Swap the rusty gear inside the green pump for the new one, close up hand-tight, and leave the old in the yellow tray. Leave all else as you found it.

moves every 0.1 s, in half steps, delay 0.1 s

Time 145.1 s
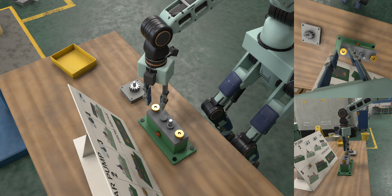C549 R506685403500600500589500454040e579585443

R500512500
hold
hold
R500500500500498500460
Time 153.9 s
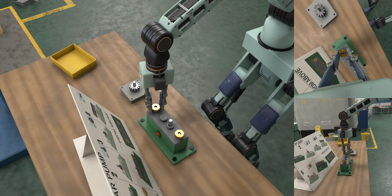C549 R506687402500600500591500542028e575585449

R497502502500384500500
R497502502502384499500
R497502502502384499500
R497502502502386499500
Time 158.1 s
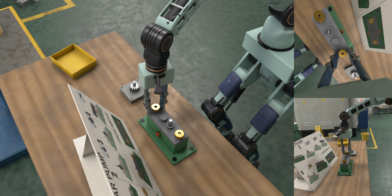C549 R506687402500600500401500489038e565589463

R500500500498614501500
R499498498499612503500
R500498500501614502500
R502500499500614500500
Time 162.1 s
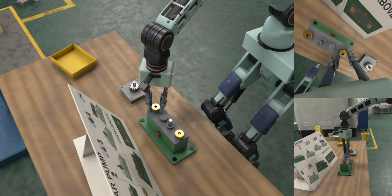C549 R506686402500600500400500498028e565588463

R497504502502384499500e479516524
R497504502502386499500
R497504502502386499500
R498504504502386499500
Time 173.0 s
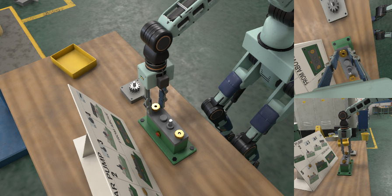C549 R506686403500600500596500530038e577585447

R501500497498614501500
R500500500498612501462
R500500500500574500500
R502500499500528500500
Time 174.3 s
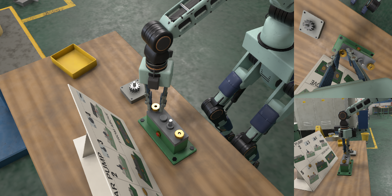C549 R506686402500600500600500500028e578585445

R498498501503386501500e482500529
R497498502502384499500
R497498502499386498500
R497498502500386500500
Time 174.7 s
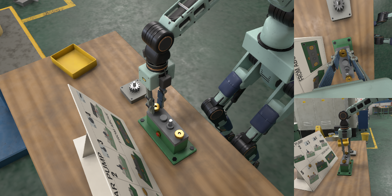C549 R507686402500600500564500577028e574585451

R497498502502384499500
R497498502502384499500
R497498502502386499500
R497498502502386499500
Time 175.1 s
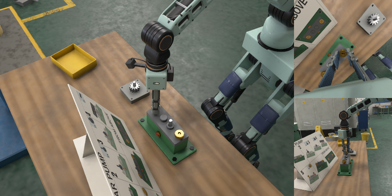C549 R507686402500600500482500598028e571585456

R497498502502386499500
R497498502503386501500
R497498502503386501500
R497498502502386499500
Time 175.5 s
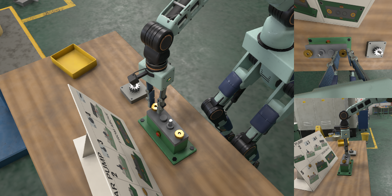C549 R507686402500600500414500550028e568587460

R497498502500386500500
R497498502500386500500e481512527
R497498502502384499500
R497498502502384499500
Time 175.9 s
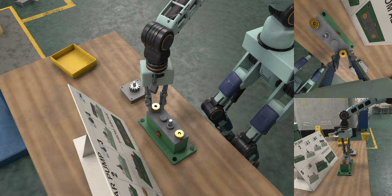C549 R506685402500600500406500466028e564589465

R497498502502386499500
R499500503501386497500
R499500503502386499500
R499500503502394499500
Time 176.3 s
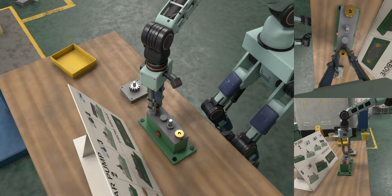C549 R506685402500600500466500406028e561592469

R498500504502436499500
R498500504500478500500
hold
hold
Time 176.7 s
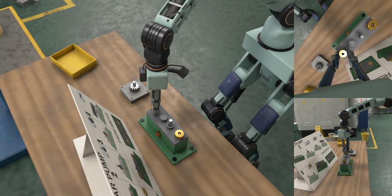C549 R506685402500600499506499400028e560593470

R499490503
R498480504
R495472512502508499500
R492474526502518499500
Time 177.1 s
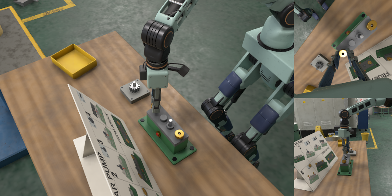C549 R506682403500600500505500400029e561592471

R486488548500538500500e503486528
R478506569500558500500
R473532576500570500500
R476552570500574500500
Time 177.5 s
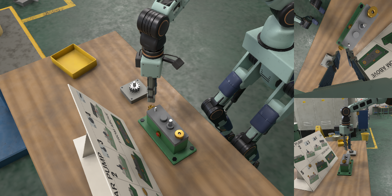C549 R502681415500600500472500404014e561589477

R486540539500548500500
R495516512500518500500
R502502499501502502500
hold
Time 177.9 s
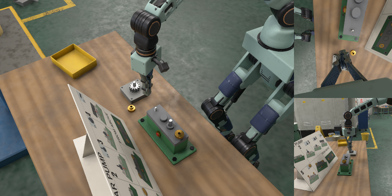C549 R499688422500600500445500417000e561589479

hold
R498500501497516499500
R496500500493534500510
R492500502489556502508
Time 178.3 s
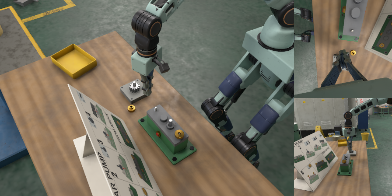C549 R499688422500600499438499421000e561589479

R490502503486576499510
R488500503482588497500
R486500504482594492506
R486500504480596489500
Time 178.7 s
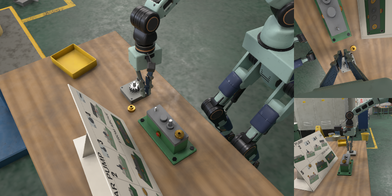C549 R497688422498599488405495469012e564586481

R486502504480596486504
R488500503480596482500
R488498500479596480504
R486500504480592477500
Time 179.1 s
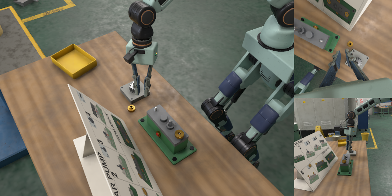C549 R493688423497597475409508542021e565584483

R486500504478592474505
R488502503477592469500
R488500503478590467504
R486500504479590464500e496504516
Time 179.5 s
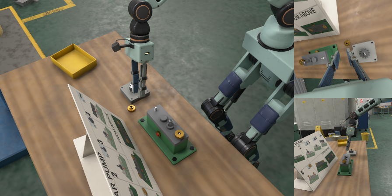C549 R491688424496592462462534586031e565584485

R486500504477588460504e496506516
R488502503476584459500e495506512
R487504501476584456505e493508509
R487506501477582453500
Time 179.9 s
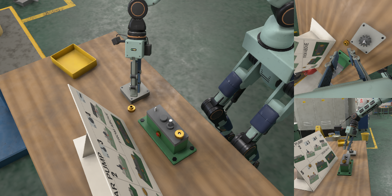C549 R488689424495586450534549580039e564585487

R489510502475580450500
R488520500470578446500
R488534500466572446500
R492540498467564448500
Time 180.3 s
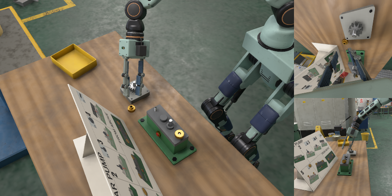C549 R485692425494577437588534533042e560590491

R498538497469556451500
R500528496477542460500
R499518498485526474500
R499506498493512488500
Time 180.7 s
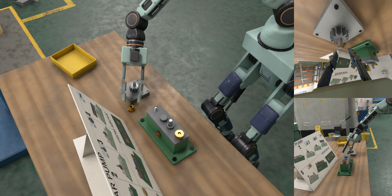C549 R484699424492566425600504492042e556597496

R500502500
hold
hold
hold
R501508497
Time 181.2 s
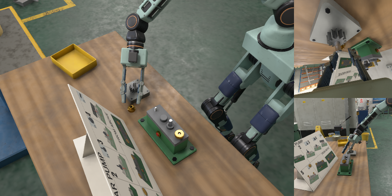C549 R484700424491565424599500489042e556597496

R499518494500500500497
R498522492
R499518494
R501510497
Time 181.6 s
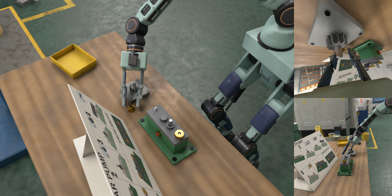C549 R484704423492565424599500489039e554600496

hold
hold
R500500500
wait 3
R500504500
R500506500
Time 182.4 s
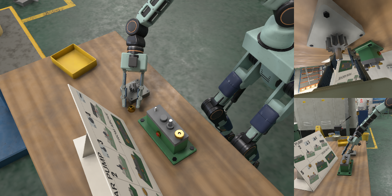C549 R484705422491565424599500489039e554601496

R500506500
R500504500
R500504500
hold
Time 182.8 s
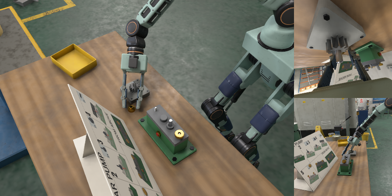C549 R484706422491565424599500489039e554601496

R500504500
hold
R500504500
hold
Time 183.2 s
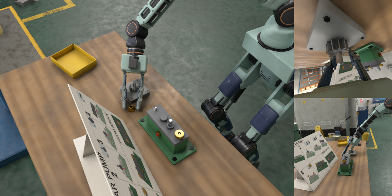C549 R484706422491565424599500489039e553602496

R500504500
R500504500
R500506500
R500500500
hold
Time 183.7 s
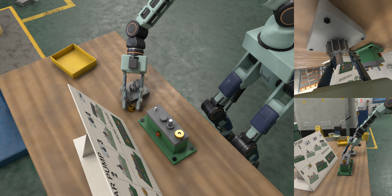C549 R484707422492564424599500489039e553602496

hold
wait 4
R500500500500500500461
hold
hold
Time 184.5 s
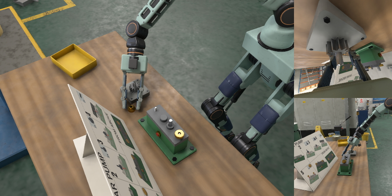C549 R484707422491565424599500489032e553602496

hold
hold
hold
hold
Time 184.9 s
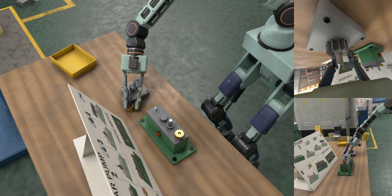C549 R484706422491565424599500489028e553602496

hold
R499486498507498500500
R501472497518496499500
R506454494533492497500
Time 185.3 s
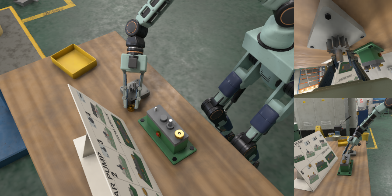C549 R484704422493569428600501490028e555598492

R514446496543486498500
R525454499551482505500
R536472506554480510500
R543482510556476509500
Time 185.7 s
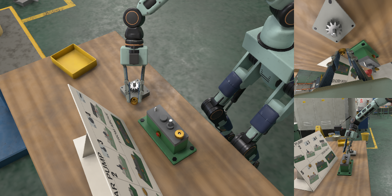C549 R489695422497590456600505504028e565586473

R547488512558474508500
R547494512559472505500
R550498515558472503500
R554502517556474509500
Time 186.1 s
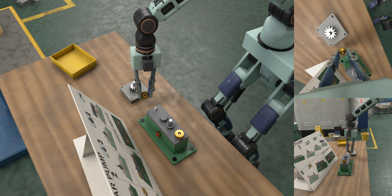C549 R499694425497600497596503527028e575581456

R561506517557476518500
R567512519555476523500
R567518519555478523500
R561526517552482521500
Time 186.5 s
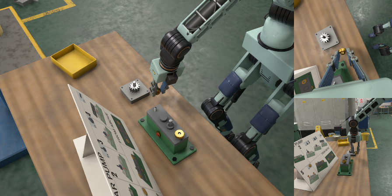C549 R513696429479592534589503545028e591579439

R552532513548484518500
R531534510533490513500
R512534505519498509500
R501522502
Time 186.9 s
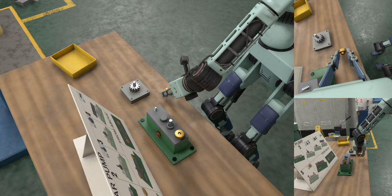C549 R521703432466577554585501552028e600587424

R502508499503500501500
hold
hold
hold
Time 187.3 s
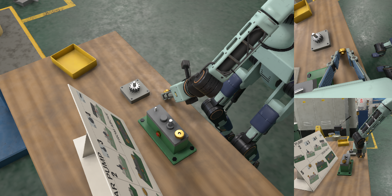C549 R521704431466576555585500552028e600588423

R500500500
R499504498
R499508498
R500508500
R500504500
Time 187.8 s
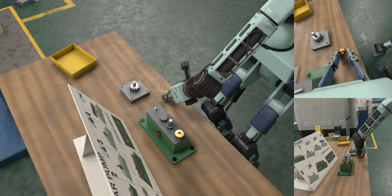C549 R521705431466577555585500552028e600589422

R500502500
R500504500
hold
R500504500
